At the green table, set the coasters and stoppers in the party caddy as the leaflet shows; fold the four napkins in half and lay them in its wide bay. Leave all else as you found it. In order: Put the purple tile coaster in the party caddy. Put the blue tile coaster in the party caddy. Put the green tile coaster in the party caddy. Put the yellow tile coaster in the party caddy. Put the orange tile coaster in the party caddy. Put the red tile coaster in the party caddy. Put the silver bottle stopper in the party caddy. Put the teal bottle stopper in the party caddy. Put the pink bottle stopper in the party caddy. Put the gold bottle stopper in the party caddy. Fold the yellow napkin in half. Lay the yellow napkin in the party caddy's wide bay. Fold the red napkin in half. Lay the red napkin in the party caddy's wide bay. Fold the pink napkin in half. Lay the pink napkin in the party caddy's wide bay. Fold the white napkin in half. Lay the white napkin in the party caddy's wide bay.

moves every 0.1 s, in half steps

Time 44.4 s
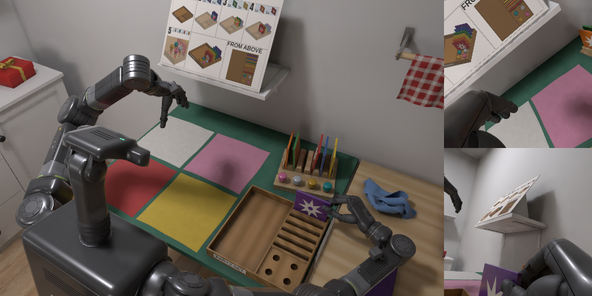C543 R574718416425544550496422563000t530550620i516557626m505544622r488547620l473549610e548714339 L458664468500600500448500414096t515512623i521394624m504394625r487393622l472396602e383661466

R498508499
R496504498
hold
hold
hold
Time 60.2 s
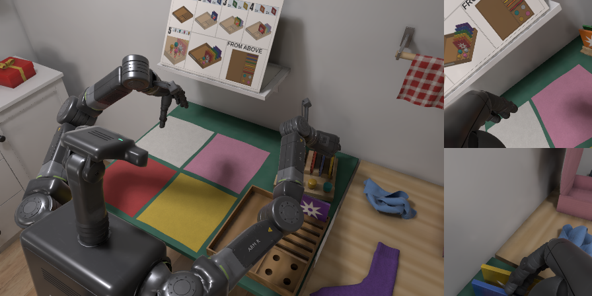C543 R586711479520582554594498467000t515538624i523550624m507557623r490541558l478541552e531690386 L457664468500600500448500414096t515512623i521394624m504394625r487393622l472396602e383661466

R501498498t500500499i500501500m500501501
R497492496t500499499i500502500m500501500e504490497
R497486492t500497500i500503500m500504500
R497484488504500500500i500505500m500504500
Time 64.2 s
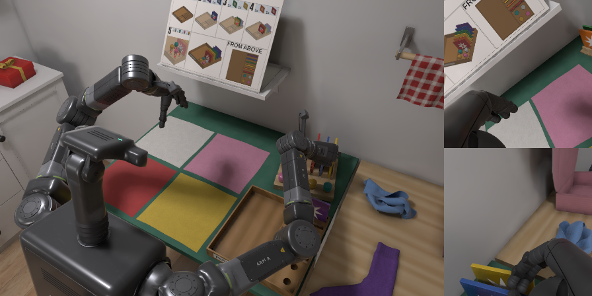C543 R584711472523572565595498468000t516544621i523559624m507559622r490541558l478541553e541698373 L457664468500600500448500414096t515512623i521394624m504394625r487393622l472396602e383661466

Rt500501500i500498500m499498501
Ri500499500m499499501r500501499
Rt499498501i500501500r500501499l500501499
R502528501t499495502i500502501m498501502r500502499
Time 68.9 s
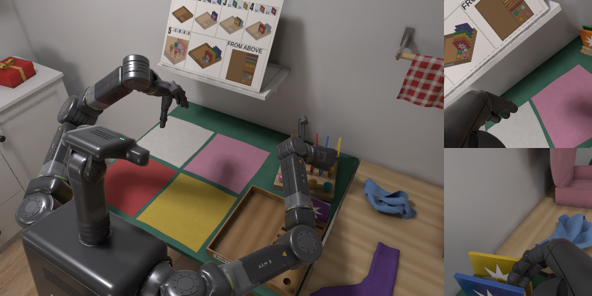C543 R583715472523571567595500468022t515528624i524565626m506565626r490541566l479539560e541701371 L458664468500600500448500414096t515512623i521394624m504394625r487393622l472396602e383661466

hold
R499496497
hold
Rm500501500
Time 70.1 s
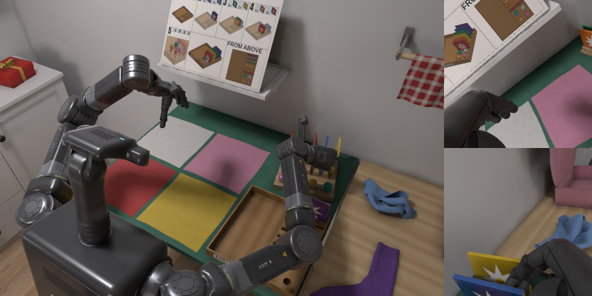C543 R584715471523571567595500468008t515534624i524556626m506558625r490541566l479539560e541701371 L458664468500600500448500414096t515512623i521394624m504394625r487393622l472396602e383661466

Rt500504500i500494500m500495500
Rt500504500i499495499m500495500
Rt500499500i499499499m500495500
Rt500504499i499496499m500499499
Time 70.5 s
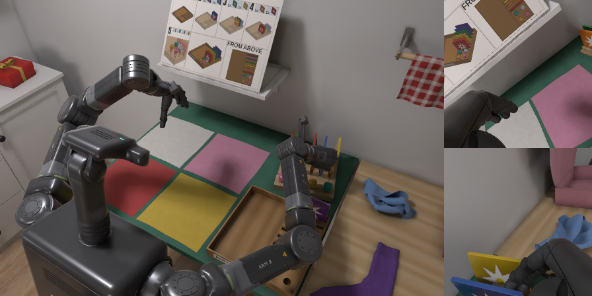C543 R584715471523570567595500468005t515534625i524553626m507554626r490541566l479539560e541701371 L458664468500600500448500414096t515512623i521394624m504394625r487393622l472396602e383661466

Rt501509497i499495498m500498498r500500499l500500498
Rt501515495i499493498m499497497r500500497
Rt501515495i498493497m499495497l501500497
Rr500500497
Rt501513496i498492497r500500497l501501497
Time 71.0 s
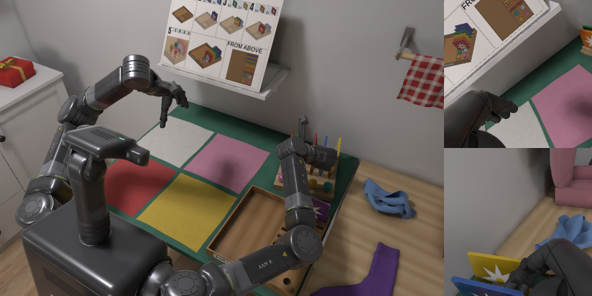C543 R584715471523570567595500468003t515536624i524553626m506554625r490541563l479539557e541701371 L458664468500600500448500414096t515512623i521394624m504394625r487393622l472396602e383661466

Rm500495498
Rr500500497l500500498
Rl500500498
Rr499500497l500500498
hold
R499494497r500501498l500501498
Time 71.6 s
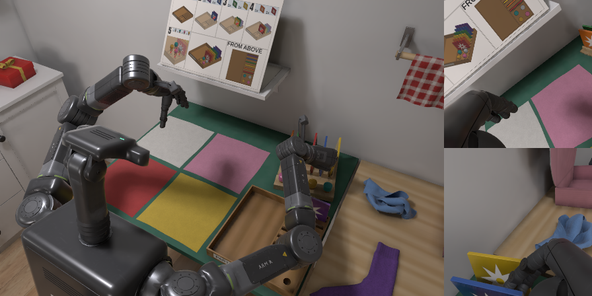C543 R584715471523570567595500468003t515536624i525553626m506554625r490540558l479540553e541701371 L458664468500600500448500414096t515512623i521394624m504394625r487393622l472396602e383661466

R499492497
R498486499
R498480499r499501499l500501499
R496474498
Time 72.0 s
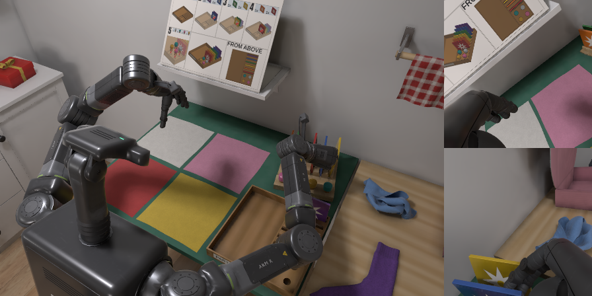C543 R584713471523571567595500468003t515536624i525553626m506554625r490542556l478541551e541700371 L458664468500600500448500414096t515512623i521394624m504394625r487393622l472396602e383661466

R498470495
R497462492e504480502
R496456489e505476503
R492450485e505478498
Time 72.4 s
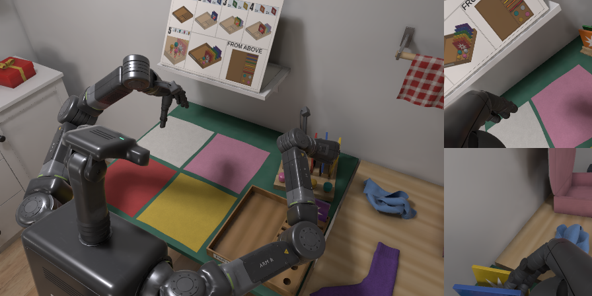C543 R583705470523571567595500468002t515536624i525552626m506554625r490542556l478542551e542696371 L458664468500600500448500414096t515512623i521394624m504394625r487393622l472396602e383660466

R490450480e507482494
R489444471e512480488
R487446463499500502500
R484446455
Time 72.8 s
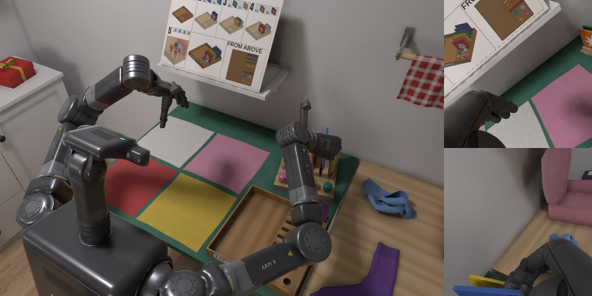C543 R581695464523571567595500468002t515536624i525552626m506554625r490542556l478542551e545693368 L458664468500600500448500414096t515512623i521394624m504394625r487393622l472396602e383661466

R481446447
R480450444
R481456447500496500500
R484464450500490500500
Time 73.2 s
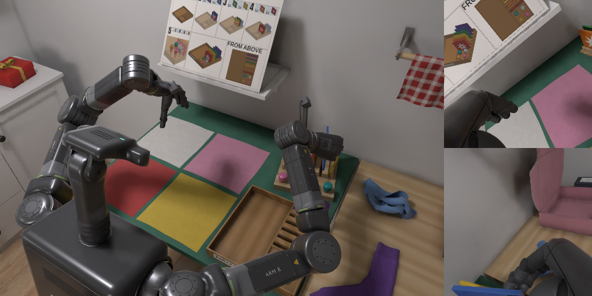C543 R577686453521571567595500470002t515536624i525552626m506554625r490542556l478542551e548691361 L458664468500600500448500414096t515512623i521394624m504394625r487393622l472396602e383661466

R486470454503484499500
R490480456503478499500e519498440
R491486458501474498500
R493492459501470498500t502514495i498493498r500501499
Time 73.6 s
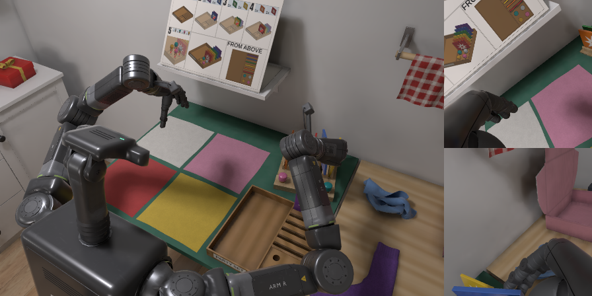C543 R575682444511570570599499485002t515536624i525552626m506554625r490542556l478542551e552690349 L458664468500600500448500414096t515512623i521394624m504394625r487393622l472396602e383660466

R492494461501466498500
R494496462501466498500
R493494463504468497500
R492494465504468497500
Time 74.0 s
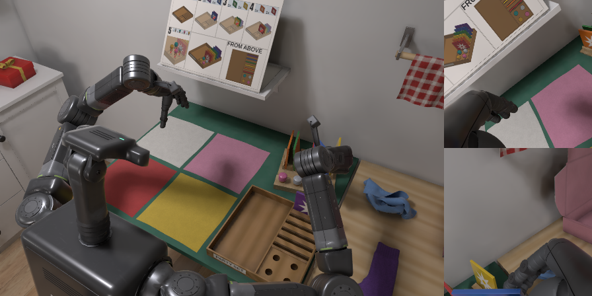C543 R574682437496569572600498509002t515536624i525552626m506554625r490543556l478542551e554692335 L458664468500600500448500414096t515512623i521394624m504394625r487393622l472396602e383661466

R492494465501468498500
R494494466501468498500
R494494466503468499500
R493494463503468499500
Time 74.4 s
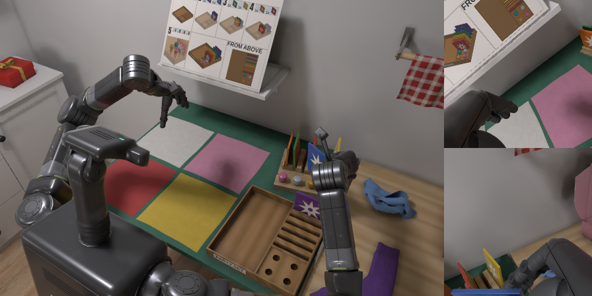C543 R572682431482569570596496528002t515536624i525552626m506554625r490543556l478542551e554692322 L458664468500600500448500414096t515512623i521394624m504394625r487393622l472396602e383661466

R493494463502468496500
R493494463502468496500
R492494465501466498500
R492492465503466499500
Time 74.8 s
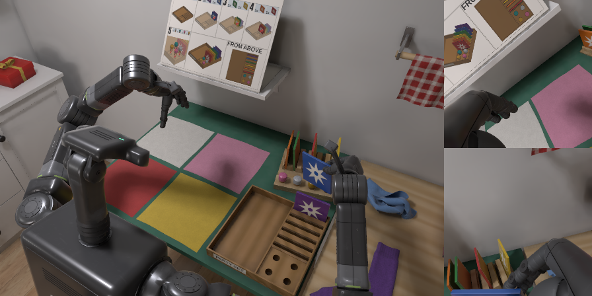C543 R570681422465569564585494552002t515536624i525552626m506554625r490543556l478542551e553690312 L458664468500600500448500414096t515512623i521394624m504394625r487393622l472396602e383661466

R492494465503466499500
R492496465501468498500
R493494468502470496500
R493494468502470496500
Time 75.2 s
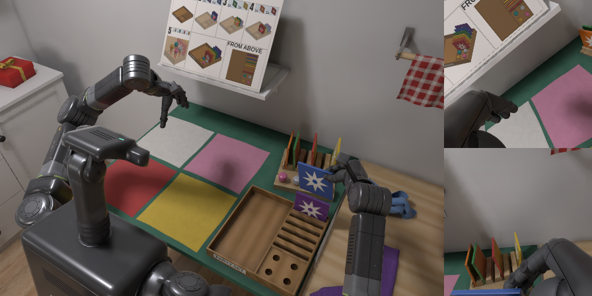C543 R569681415453569556571492570002t515536624i525552626m506554625r490543556l478542551e552689307 L458664468500600500448500414096t515512623i521394624m504394625r487393622l472396602e383661466

R491494467503468499500e497494488
R492502470503470499500t503514496i497492497
R494508475501474498500
R495520482501480498500
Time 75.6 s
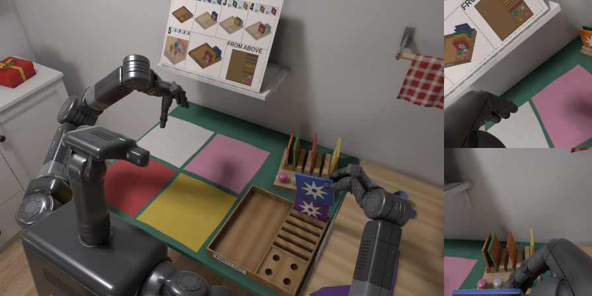C543 R568682409444569546556490583002t515536624i524553626m506554625r490543556l478542551e551689305 L458664468500600500448500414096t515512623i521394624m504394625r487393622l472396602e383661466

R496530489500488500500
R497542496500494500500
R498548499
R499552502
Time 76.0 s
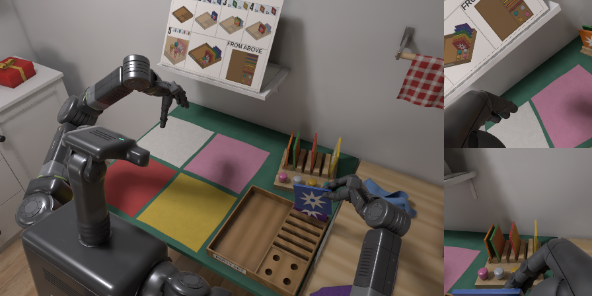C543 R568692408442569544552490585002t515536624i524553626m506554625r490543556l478542551e550690302 L458664468500600500448500414096t515512623i521394624m504394625r487393622l472396602e383661466

R498548504
R498542504
R499534502
R500524500
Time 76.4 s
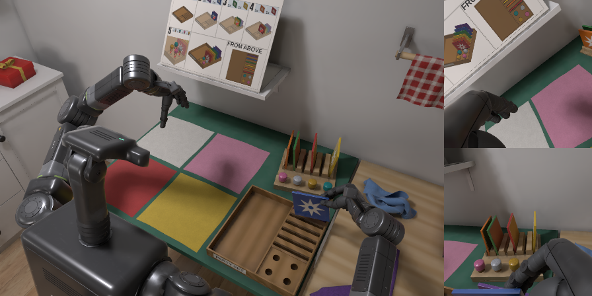C543 R568701409442569544552490585002t515536624i524553626m506554625r490543556l478542551e549690300 L458664468500600500448500414096t515512623i521394624m504394625r487393622l472396602e383661466

R498514499
hold
hold
hold
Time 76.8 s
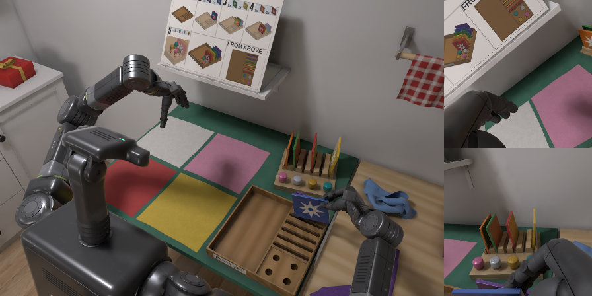C543 R568702409442569544552490585002t515536624i524553626m506554625r490543556l478542551e549691300 L458664468500600500448500414096t515512623i521394624m504394625r487393622l472396602e383661466

R497496501
hold
R498498499501500503500
R498498499501502503500
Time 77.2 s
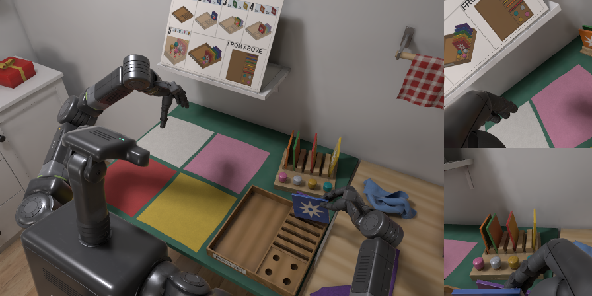C543 R568702409441568544552490585002t515536624i524553626m506554625r490543556l478542551e549691300 L458664468500600500448500414096t515512623i521394624m504394625r487393622l472396602e383661466

R498502499501504507500
R497504501500506509500
R499506502499508511500
R499506502499508511500
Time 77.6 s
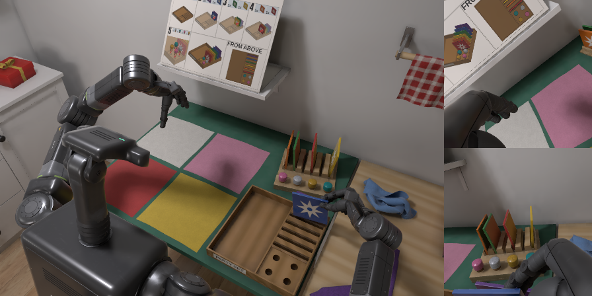C543 R569704410440565547557494582002t515536624i524553626m506554625r490543556l478542551e549691299 L458664468500600500448500414096t515512623i521394624m504394625r487393622l472396602e383661466

R500506500501508512500
R498506499501506512500
R498506499500506509500
R497506501501506507500
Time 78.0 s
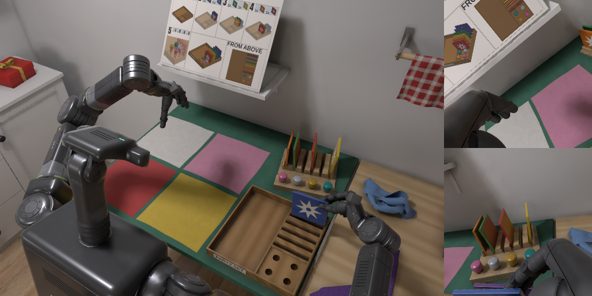C543 R569706410437560550561498579002t515536624i524553626m506554625r490543556l478542551e549690298 L458664468500600500448500414096t515512623i521394624m504394625r487393622l472396602e383661466

R497504501500504504500
R498502499
hold
hold
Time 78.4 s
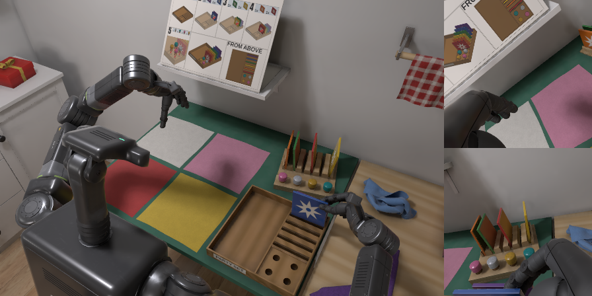C543 R569707410437559550562499579002t515536624i524553626m506554625r490543556l478542551e548690298 L458664468500600500448500414096t515512623i521394624m504394625r487393622l472396602e383661466

hold
hold
hold
R496496500
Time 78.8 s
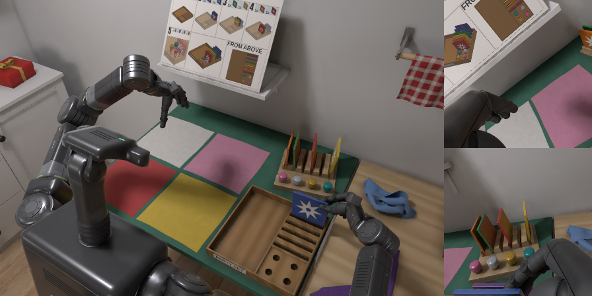C543 R569707410437559550562499579002t515536624i524553626m506554625r490543556l478542551e548690298 L458664468500600500448500414096t515512623i521394624m504394625r487393622l472396602e383661466

hold
R496496500
hold
hold
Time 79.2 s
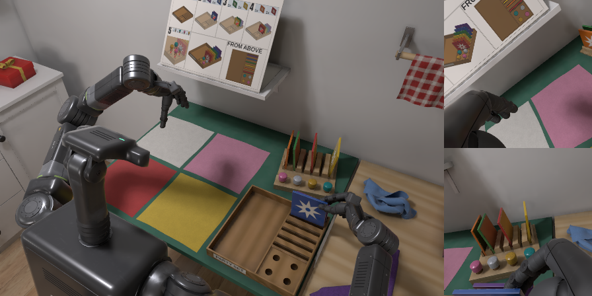C543 R568707410437559550562499579002t515536624i524553626m506554625r490543556l478542551e548690298 L458664468500600500448500414096t515512623i521394624m504394625r487393622l472396602e383661466

R498498499
R496500498501500503500
R496504498
R499504497503500504500
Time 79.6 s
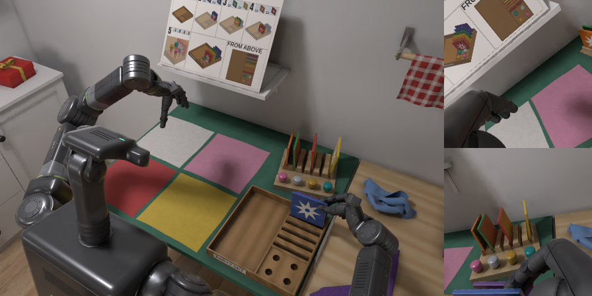C543 R568708410436558551562499579002t515536624i524553626m506554625r490543556l478542551e548690298 L458664468500600500448500414096t515512623i521394624m504394625r487393622l472396602e383661466

R499504497503500504500
R499506497503500504500
R499506497502500505500
R502508496502500505500
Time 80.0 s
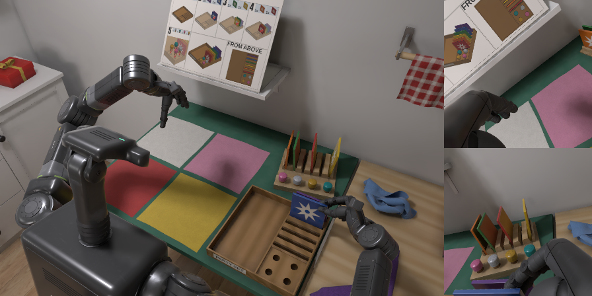C543 R569709410434555551562500579002t515536624i524553626m506554625r490543556l478542551e548691297 L458664468500600500448500414096t515512623i521394624m504394625r487393622l472396602e383661466

R502508496t503514495i499493497m499496498
R499508497502500501500
R496508498
R496510498502500501500
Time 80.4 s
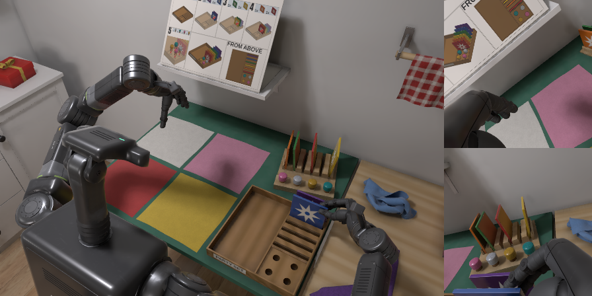C543 R569712410434554552562500579002t515537624i525553626m506555625r490543556l478542551e548691297 L458664468500600500448500414096t515512623i521394624m504394625r487393622l472396602e383661466

R498508499
R498504499502500501500
hold
hold
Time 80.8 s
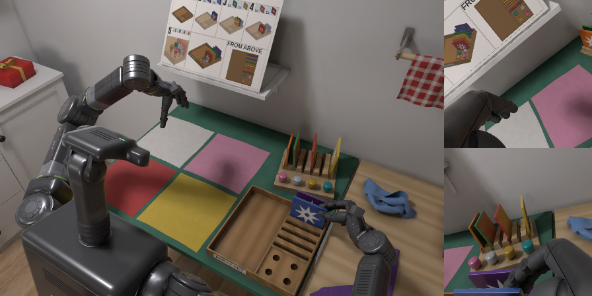C543 R569713410433553552562500579002t515537624i525553626m506555625r490543556l478542551e548692297 L458664468500600500448500414096t515512623i521394624m504394625r487393622l472396602e383661466

hold
R496500498
R498504499
R498506499
R498504499t502510497i498494498m500497499
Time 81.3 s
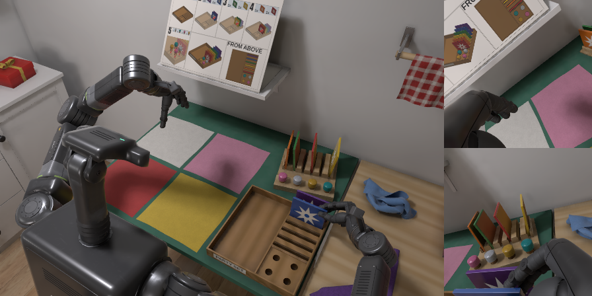C543 R569715410433553552562500579002t515537624i525553626m506555625r490543556l478542551e548692297 L458664468500600500448500414096t515512623i521394624m504394625r487393622l472396602e383661466

R496502498t501503499i499498499m500499499
Rt500499500i500501500m500501500
Rt500499500i500501500m500501500
Rt500498500i500502500m500502500
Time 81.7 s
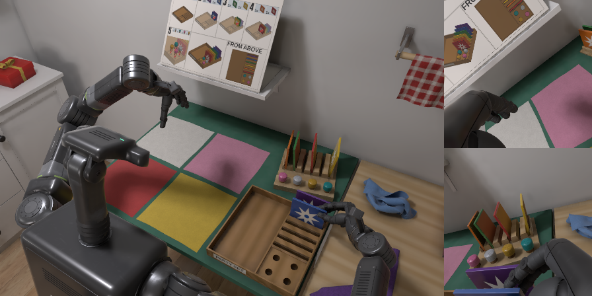C543 R569715409433553552562500579006t515535624i525555626m506556625r490543556l478542551e548692297 L458664468500600500448500414096t515512623i521394624m504394625r487393622l472396602e383661466

Rt500499500
Rt500498500i500502500m500502500
Rt500497500i500507500m500506501r500499502l500499501
R496496498t500498500m500507501r500498506l501498505
